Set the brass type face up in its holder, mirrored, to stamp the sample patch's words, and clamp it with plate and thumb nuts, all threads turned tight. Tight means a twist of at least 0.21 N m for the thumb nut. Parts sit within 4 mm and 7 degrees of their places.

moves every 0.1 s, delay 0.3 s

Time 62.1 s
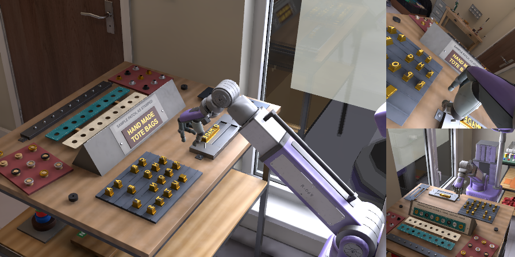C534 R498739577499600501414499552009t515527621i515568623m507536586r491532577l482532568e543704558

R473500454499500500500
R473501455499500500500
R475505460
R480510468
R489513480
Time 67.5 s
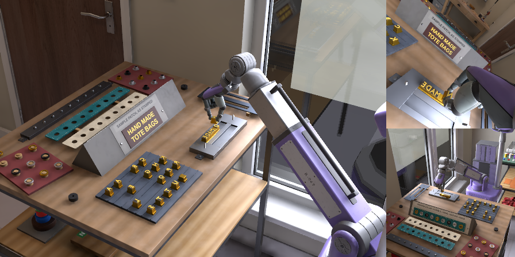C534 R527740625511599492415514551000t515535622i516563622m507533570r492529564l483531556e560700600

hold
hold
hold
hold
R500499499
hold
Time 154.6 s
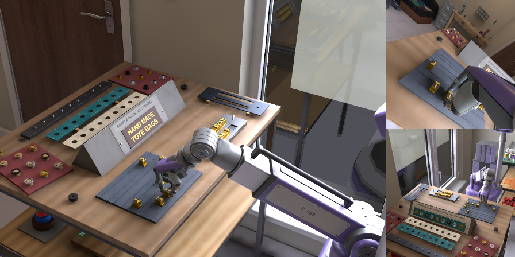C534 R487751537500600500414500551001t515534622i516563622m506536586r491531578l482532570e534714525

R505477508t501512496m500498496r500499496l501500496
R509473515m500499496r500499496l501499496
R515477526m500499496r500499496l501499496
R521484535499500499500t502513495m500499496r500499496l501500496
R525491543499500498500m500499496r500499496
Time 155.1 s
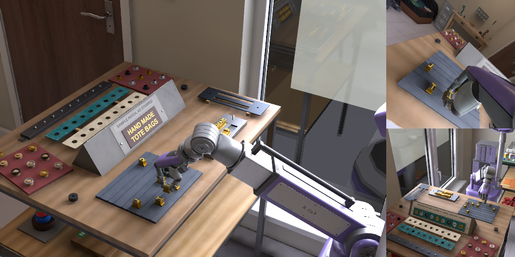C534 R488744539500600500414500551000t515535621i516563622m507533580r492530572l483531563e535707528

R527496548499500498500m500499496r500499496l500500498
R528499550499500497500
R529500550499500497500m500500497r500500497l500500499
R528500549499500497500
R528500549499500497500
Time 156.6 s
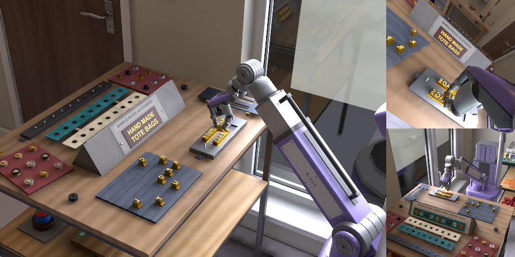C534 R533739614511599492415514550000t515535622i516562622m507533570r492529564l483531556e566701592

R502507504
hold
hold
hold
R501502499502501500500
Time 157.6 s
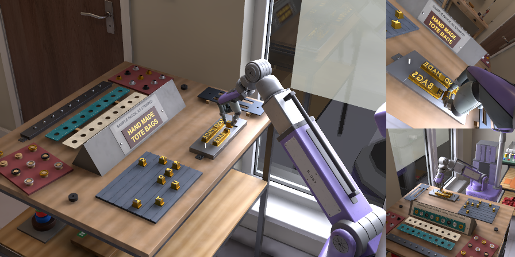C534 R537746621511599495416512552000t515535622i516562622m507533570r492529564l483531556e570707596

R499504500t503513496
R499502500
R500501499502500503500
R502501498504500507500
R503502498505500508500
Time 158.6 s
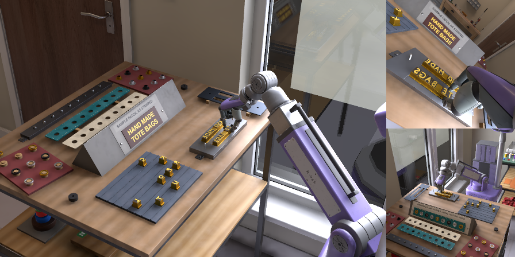C534 R537750620499600502415498553000t516535622i516562622m507533570r492529564l483531556e575714591

Rt500501500i500501500r500500499
Rt500499500r499500500
R501500500r499500500
R500495499t500498500i499500500r500500499
R499489498t500498500i500501500r500500499
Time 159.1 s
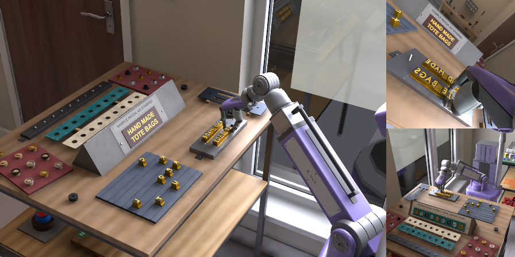C534 R537750620499600502415498553000t516534622i516564623m507533570r492529565l483531556e575714591

R495481494t500495500i499505501m500500501r500500501l500500501
R491477488t500494500m500502505r500500503l500500502
R484481479i499503500m500502508r499502509l500500508
R478487471m500502511l500500508
R472493465t499499500m500501507r500501506l500501509
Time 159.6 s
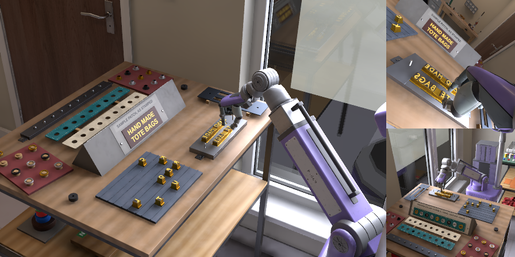C534 R534742616500600502415499553008t516528622i515569623m507534573r492529567l483531558e573708589

R469497461r500501504
R469499460499499500500m499501503r500501503l500502505
R469500460l500501502
R468500459m500501503r500500501l500501502
R468500459m500501503
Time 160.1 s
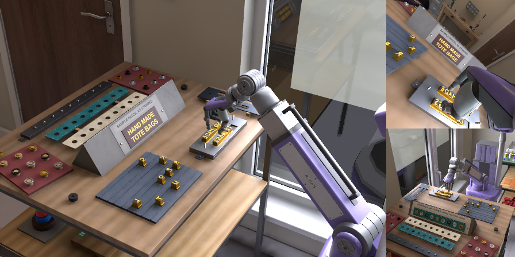C534 R520739599500600502415499552010t515526622i515569623m507535582r492531577l482532568e561705574

R468499459
R468499460498499500500m500500502l500500501
R468499460
R469500461
R469500460
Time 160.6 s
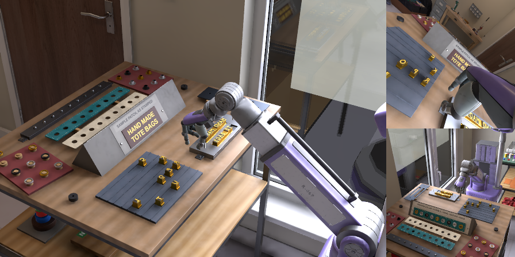C534 R502740577500600501415500552011t515526622i515569623m506536586r491531578l482532570e546705557

R469502461
R473506466
R479510473
R488512484
R496512494
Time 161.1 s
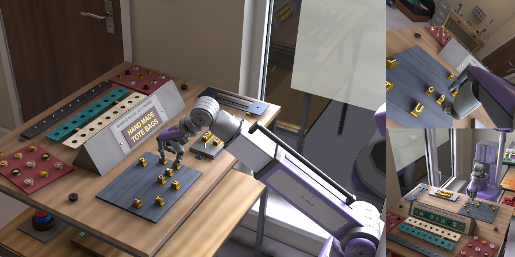C534 R485741557501600501414500552011t515526622i515569623m506536587r492531578l482532570e531705541

R500507499
hold
hold
hold
hold
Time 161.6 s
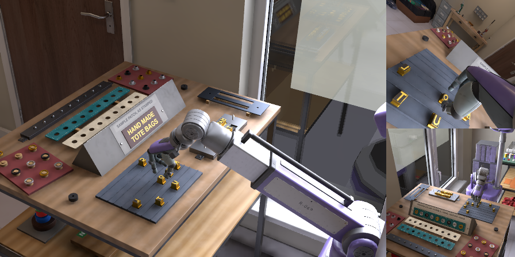C534 R481746552500600500414500552011t515526622i515569623m506536587r492531578l482532570e528709537

hold
R501499501
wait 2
R502504501
R502509501t500502500
R501511501499500500500t500506500i500497500
R501510501
R501506501t500505500i500496500
Rt500505500i501496500
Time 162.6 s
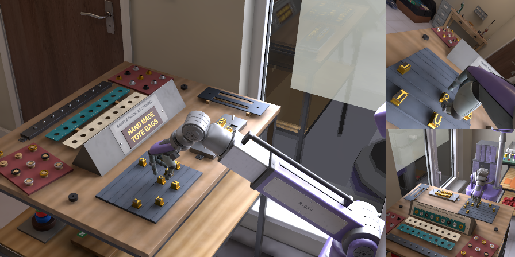C534 R482748552500600500414500552010t515527622i515569623m506536587r492531578l482532570e529712538

Rt500505500i501495499
Rt500499500i500499500
Rt500504498i500495499m500500499r500500499
Rt501510496i501490498m500499496r500499496l501500497
Rt502514495i502486497m500498496l502499496
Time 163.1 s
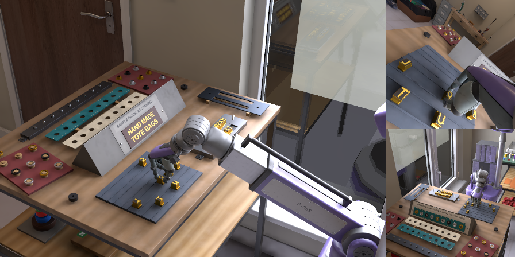C534 R482751552500600499414501552001t515534623i516564622m506536587r492531578l482532570e529713538

Rm500498496r500499496
R501498500i502486496m500498496r500499496l501499496
R501493500t502514495i502487497m500498496r500499496l501499496
R502486502m500499496r500499496l501499496
R505478507m500499496r500499496l501500496
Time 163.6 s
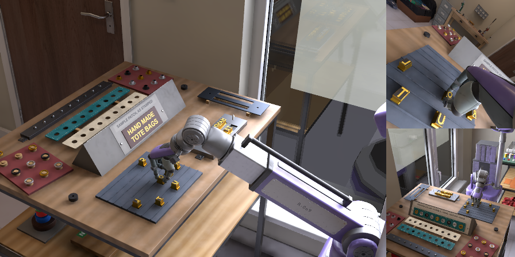C534 R482751552500600499414501552000t515534622i516562622m506534581r492530574l483531565e529713538

R510473512m500499496r500499496l501500497
R516477520i502488497m500499496r500499496l500500498
R522483528m500499496r500499496l500500498
R528491536499500498500
R531496541499500497500m500500497r500500497l500501499
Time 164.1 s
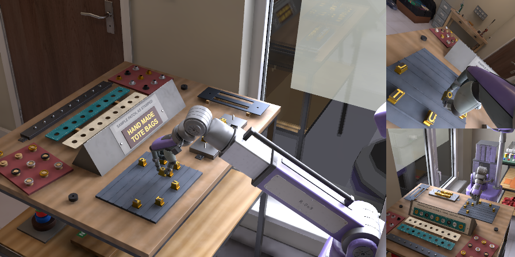C534 R486740557500600500414500551000t515534622i516562622m507532575r492528569l484530559e532704542

R533499543498500497500
R534499543498500497500
R534499544499500497500m500501498r500501497l501500500
R533499544499500497500
R534500544499500497500
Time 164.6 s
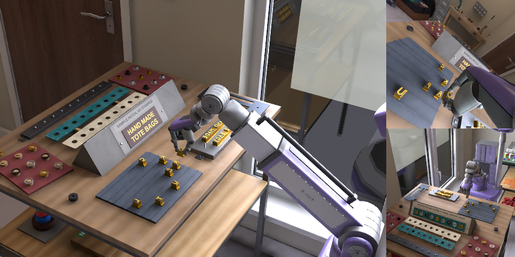C534 R502738578504600496414505551000t515534622i516562622m507532571r492528566l483531557e544702560

R534500544499500497500
R533499543499501497500
R533499543499501497500
R534500544499500497500
R533501543499500497500
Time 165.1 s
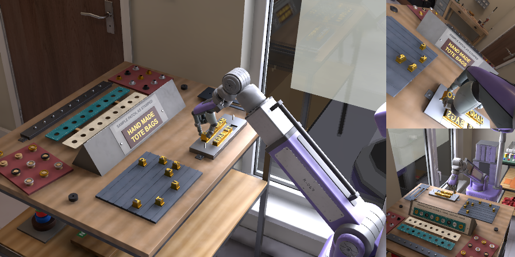C534 R520738601509599494415511551000t515534622i516562622m507533570r492529564l483531556e557701580

R530504539
R526507534
R517510521
R508511510
R503507503
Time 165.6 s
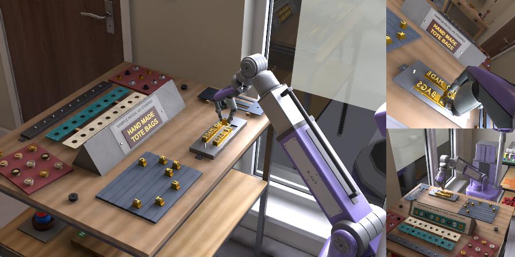C534 R536740620512599491415515551000t515534622i516562622m507533570r492529564l483531556e569701599

hold
hold
hold
hold
hold
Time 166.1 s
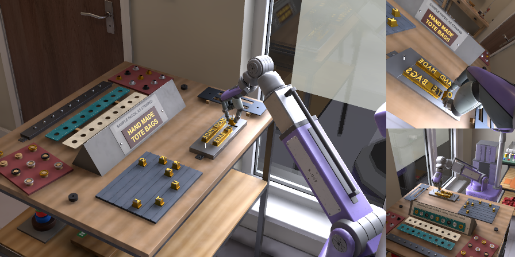C534 R539743624512599492415515551000t515534622i516562622m507533570r492529564l483531556e571704601

R500500499
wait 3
R501502501501501501500
R501505501502501501500
R500507500
R500508500
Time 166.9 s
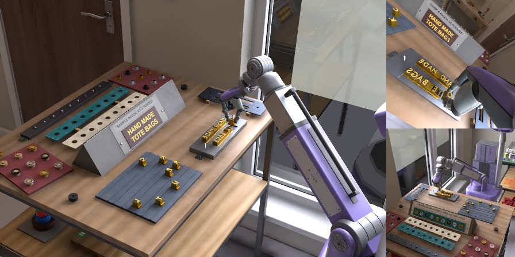C534 R539744624512599492415514551000t515534622i516562622m507533570r492529564l483531556e571705600

R500508500
R500506500
R499503500
R499501500501500501500
R500501499502500504500
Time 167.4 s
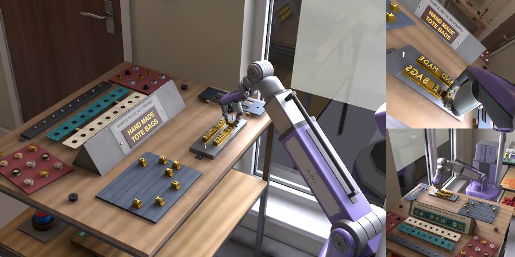C534 R539748624511599494416513552000t515534622i516562622m507533570r492529564l483531556e571709599

R502502498504500506500
R503503497505500508500
R503503498504500508500
R502501499502500505500
hold
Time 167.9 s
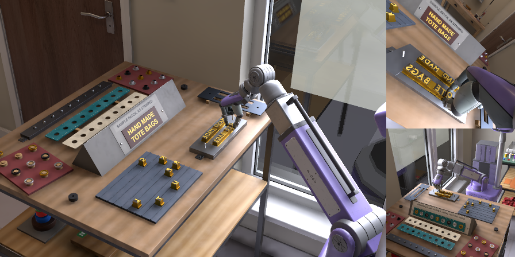C534 R539750624504600499415504553000t515534622i516561622m507533570r492529564l483531556e575712596

hold
R501500500
Rt502511496i501491498
Rt500504499i500497499r500500499
R500500500500501500500t500499500i500501500r500500501
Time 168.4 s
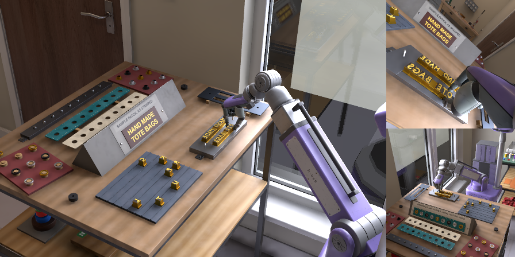C534 R539750624499600501415499553000t516534622i516561622m507533570r492529564l483531556e577714595

Rr499500500
R500499500t500498500r500500499
R501493499i500500501r500500499
R500486497t500497500i499502500
R495479490500499500500t500494500i499505501m500500504r500500503l500500502
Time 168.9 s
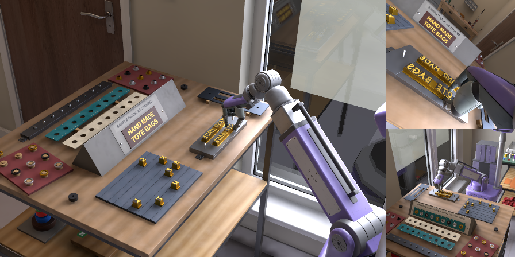C534 R539750624500600501415499553001t515532622i516564622m507533570r492529565l483531557e577714595

R488477481t500495500m500501505r499501506l499500505
R481481468m500502511l499501510
R476489459m500501506l500501506
R474496453m500501504r500501503
R473499452m500501503r500501503l500501502
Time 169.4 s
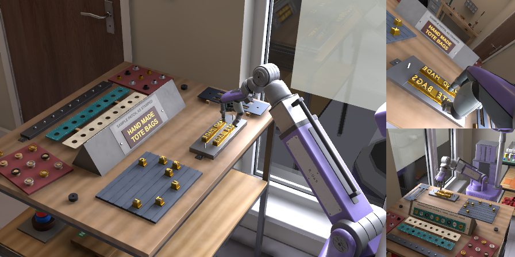C534 R533740613500600501415499553009t515526622i515568623m507534578r492530571l482531564e573706589

R472499451r500501503
R472499452m500501503r499501503l500501502
R472500452499499500500m500502505r499501503l500501502
R473500452r500500503l500500505
R473499452l500500504
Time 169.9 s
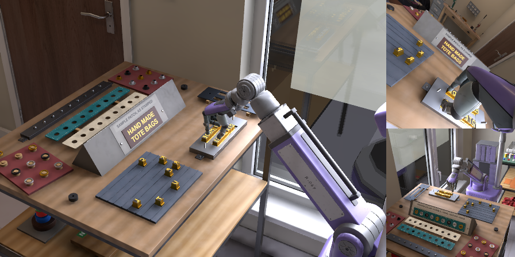C534 R517739588500600501415499553010t515526622i515569623m507535583r491531576l482532566e561705567

R472499452
R472500452
R473500452
R473499452499499500500
R473499452
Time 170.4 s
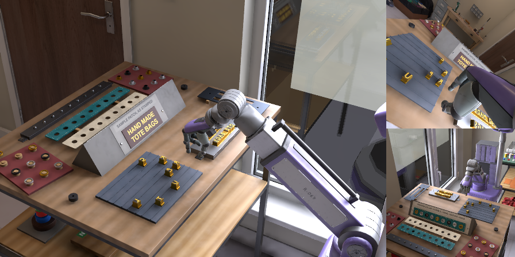C534 R503739564500600501415500552011t515526622i515569623m507537586r491531579l482532570e548705547

R473499453
R473501453
R475505457
R479510464
R487513478
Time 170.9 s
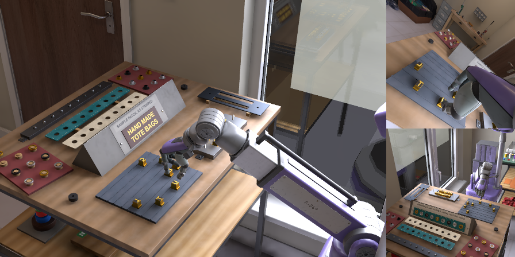C534 R488740538501600501414500552011t515526622i515569623m507537586r492531579l482532570e534704526

R495512491
R500507498
R501502500
hold
hold
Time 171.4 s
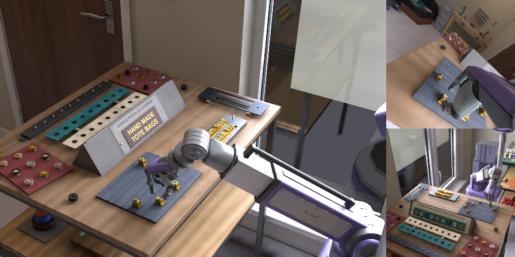C534 R482745528500600500414500552011t515526622i515569623m507537586r492531579l482532570e528709517

hold
hold
R501499501
R501499502
hold
R501499501
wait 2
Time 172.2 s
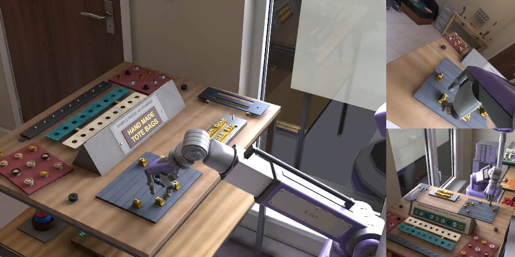C534 R482745528500600500414500551011t515526622i515569623m507537586r492531579l482532570e528709518

R501504500
R501509500t500502500i500497500
R501512501t500505500i501494499
R501511501t500505500i501494499
R502506501499500501500t500505500i500497500
Rt500504500i500501500
R501500500500500500500t500504500i499505501
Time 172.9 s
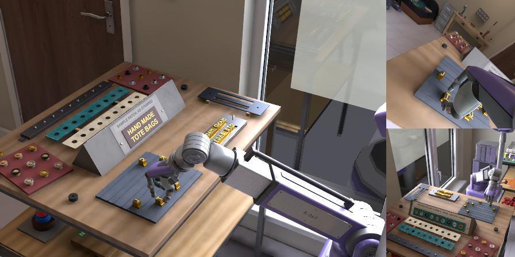C534 R482750528500600500414500551005t515530622i516563622m507537586r492531579l482532570e529713518

Rt500503499i500501500r500500499
Rt501507497i501493499m500498497r500499497l501500498
Rt501513495i502485497m500498496r500499496l501499496
Rm500498496r500499496l502499496
Rt501513496i502487497m500498496r500499496l502499496
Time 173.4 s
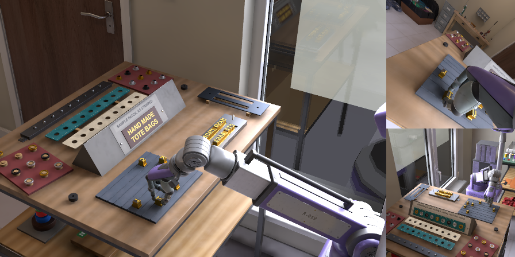C534 R482751528500600500414500551002t515534622i515566623m507537586r492531578l482532570e529713518

R501498501t501514495i502488497m500498496r500499496l501499496
R501492501m500499496r500499496l501499496
R501486502m500499496r500499496l501499496
R504478507m500499496r500499496l501500497
R509473515m500499496r500499496l500500498
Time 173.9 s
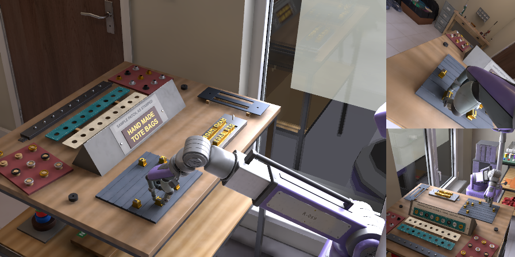C534 R482750528500600500414500551000t515536621i516563622m507533580r492529573l484531563e529713518

R515475525m500499496r500499496l500500498
R521483535
R524491542499500499500m500500497r500500496l500501499
R526497546499500498500
R527499547499500498500
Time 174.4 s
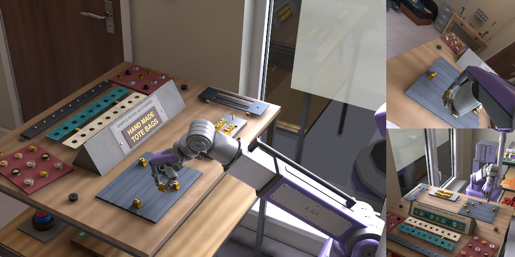C534 R486739536500600500414500551000t515536621i516564622m507532574r492528568l484530558e534703526

R528500548499500498500t502513495m500501498r500501498
R528500547499500497500
R527499547499500497500
R527499547
R527500548499500498500
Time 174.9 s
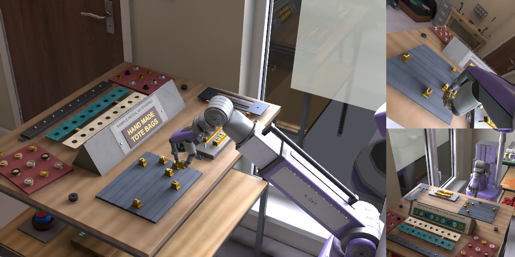C534 R501738560503600497414504551000t515536621i516564622m507533570r492528565l483531557e545703547

R527500547499500497500
R527499547
R528499548500500498500
R527500547499500497500
R527500547499501497500
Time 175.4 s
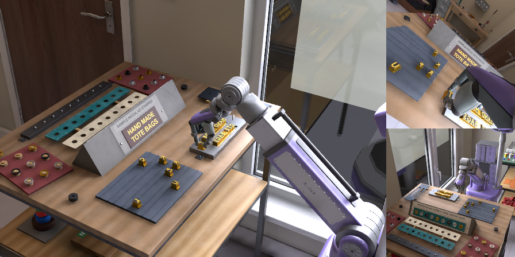C534 R517738587507600494414509551000t515536621i516564622m507533570r492529565l483531557e556702569

R527500547
R527500547500500498500
R527500546
R524504542
R521508536
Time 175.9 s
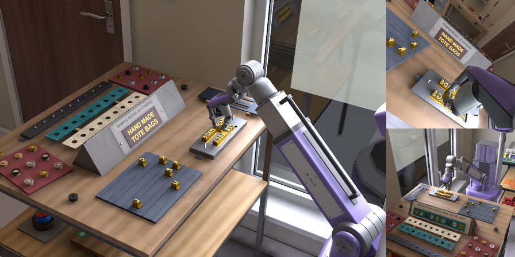C534 R530739610510599492415513551000t515536621i516564622m507533570r492529565l483531557e566701591

R514510523
R506510510
R502507502
hold
hold
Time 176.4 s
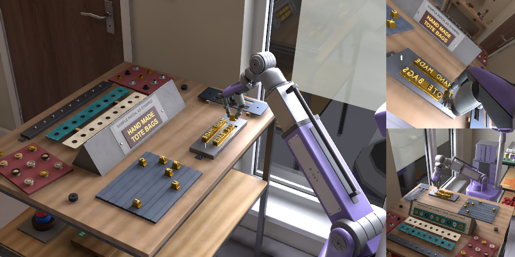C534 R541742628511599492415514550000t515536621i516564622m507533570r492529565l483531557e573704604

R500499500
hold
hold
R500499499
hold
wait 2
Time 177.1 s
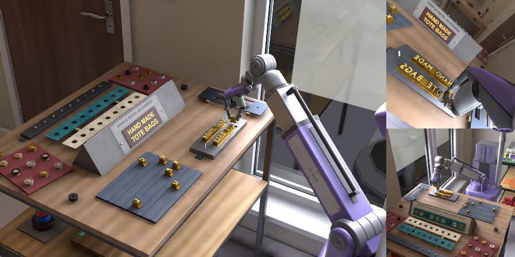C534 R541744628512599493415514551000t515536621i516564622m507533570r492529565l483531557e573704604

R500503499t503513496r500500498
R500506499501500500500
R500508499
R500508499
R501507499
R501505500
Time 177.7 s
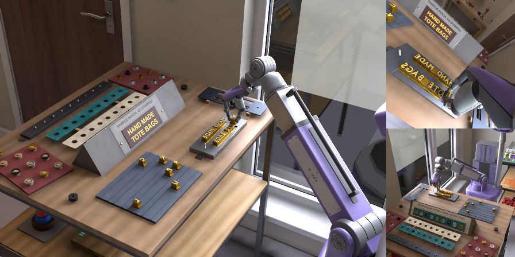C534 R541746627512599493415513551000t517536622i516564622m507533570r492529565l483531557e573706603

R500503500
R499501501501500501500
R500501500502500504500
R502502499504500507500
R503503498505500508500
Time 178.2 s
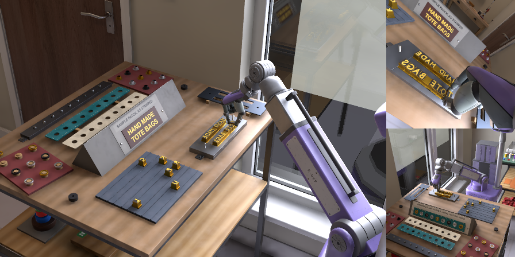C534 R541749627511599494415512551000t517535622i516563622m507533570r492529564l483531557e573709602

R503503498504500507500
R502502499502500505500
R501500500501500502500
Rt500512495l501500500
hold
